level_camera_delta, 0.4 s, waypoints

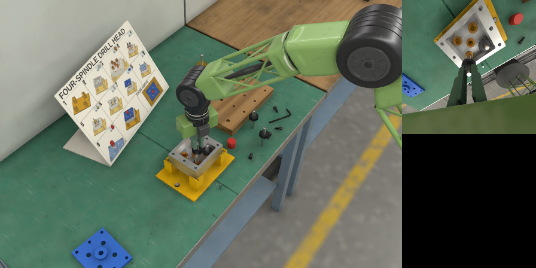R -9 1049 863, 0 100 0, 87 0 49, 11. Base. Camera 1202, 0 75 66, 100 0 0

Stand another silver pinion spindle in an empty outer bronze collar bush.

R500509500500500500489 B500500500
